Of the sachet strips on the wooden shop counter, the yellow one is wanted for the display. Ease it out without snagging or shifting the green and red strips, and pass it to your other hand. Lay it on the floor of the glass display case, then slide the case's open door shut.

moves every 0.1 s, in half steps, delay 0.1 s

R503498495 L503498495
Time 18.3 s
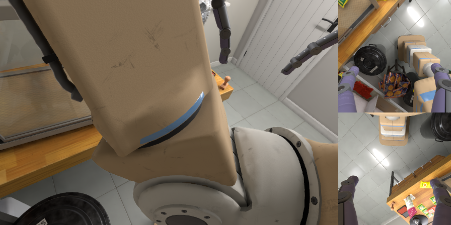C549 R587543321500600500402500518126t500426646i500574647e631476272 L517544331500600500598500482126t500575646i500426647e480478289

R503500495
R502504498e497510505 L502504498e500506502
R502510498e495518507 L502512498e502514502
R504518497e495526507 L502518498e502522502
R503524495e497532505 L503522495e502528502
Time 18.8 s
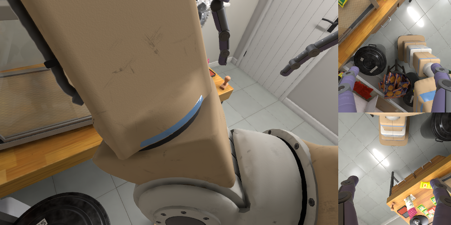C549 R587545321500600500402500518126t500426646i500574647e630478272 L517545331500600500598500482126t500575646i500426647e480480289

R503532495e497538505 L503530495e500534502
R503536495e495542505 L503536495e500540502
R502542498e495546507 L502542498e499544504
R502550498e498548511 L502550498e497548505
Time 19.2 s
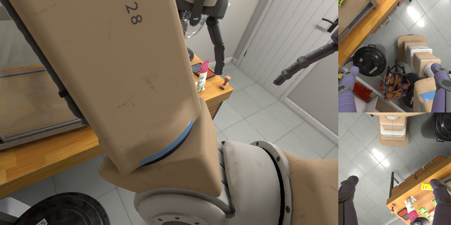C549 R587552321500600500402500518126t500426646i500574647e630485273 L517552331500600500598500482126t500575646i500426647e480486289

R502548498e500546510 L502548498e497546505
R503544495e499546506 L503544495e497544505
R503540495e497546505 L503538495e500544502
R503540495e497546505 L503538495e500542502
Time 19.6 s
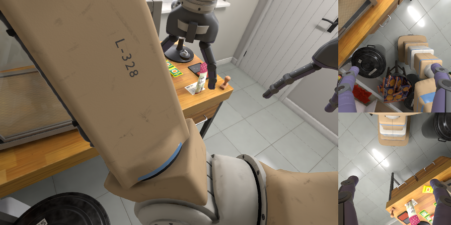C549 R587562321500600500402500518126t500426646i500574647e631494274 L517563331500600500598500482126t500575646i500426647e479496290

R501538496e495544503 L503536495e502540502
R502540498e496546503 L504540497e500542502
R502540498e497546505 L502540498e500542502
R504538497e497544505 L502538498e500542502
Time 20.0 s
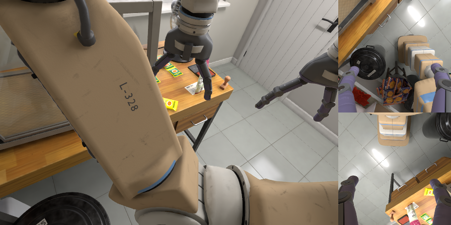C549 R587571321500600500402500518126t500426646i500574647e630504275 L517571331500600500598500482126t500575646i500426647e479505290

R503540495e497546505 L501540496e500542502
R503538495e496544503 L503538495e502542502
R501542496e497546505 L503542495e500544502
R502540498e497546505 L504540497e500544502
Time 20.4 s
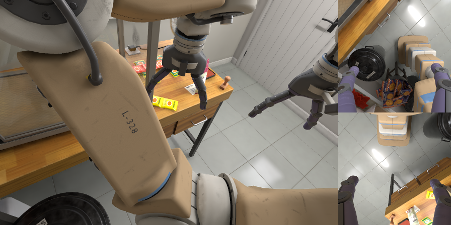C549 R587580321500600500402500518126t500426646i500574647e630513276 L517580331500600500598500482126t500575646i500426647e479514290

R502538498e497544505 L502536498e502540502
R504538497e496544503 L502536498e502540502
R503538495e496544503 L502538498e502542502
R503542495e497546505 L502542498e500544502
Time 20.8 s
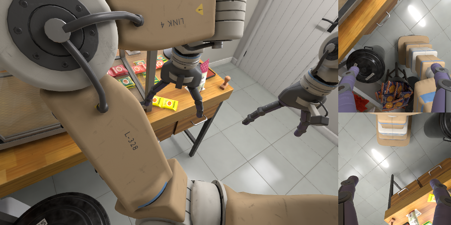C549 R587589321500600500402500518126t500426646i500574647e630522276 L517589331500600500598500482126t500575646i500426647e479523290

R502542498e497546505 L503540495e500544502
R502540498e497546505 L503538495e500542502
R501538496e496544503 L502538498e502542502
R501538496e496544503 L502538498e502540502
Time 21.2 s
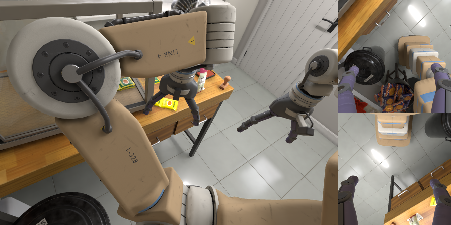C549 R587598321500600500402500518126t500426646i500574647e630531277 L517598331500600500598500482126t500575646i500426647e479532290

R504542497e499546506 L502542498e500542502
R504542497e499546506 L502540498e500542502
R502542498e499544506 L504540497e501542504
R502540498e497544505 L503538495e500542502
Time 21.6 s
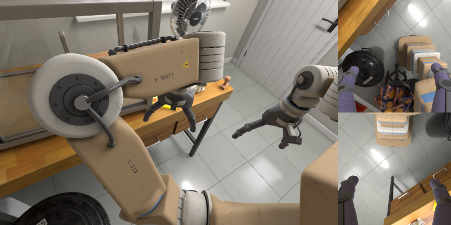C549 R587607321500600500402500518126t500426646i500574647e630540278 L517607331500600500598500482126t500575646i500426647e479541290

R504536497e496542503 L501536496e502540502
R503538495e497544505 L502538498e502542502
R501538496e497544505 L502538498e502542502
R502540498e497546505 L502540498e500542502
